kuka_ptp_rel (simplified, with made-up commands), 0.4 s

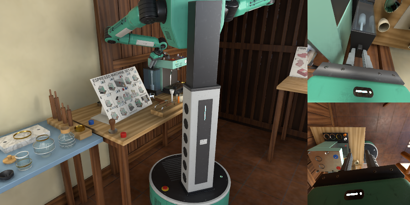R joints 126 72 -117 123 -77 90 -87, 455 -359 507, 0 0 -100, -70 -71 0, 40. L joints 67 29 -101 116 -143 98 126, 501 121 234, 42 28 -86, -56 83 0, 22. Torso joints 815. Base. Camera -1309 604 628, 90 -25 -35, -27 -96 -2

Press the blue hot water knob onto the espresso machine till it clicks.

L: PTP_REL {A1 4.45, A2 -1.54, A3 -1.64, A4 3.70, A5 4.52, A6 2.43, A7 4.00}
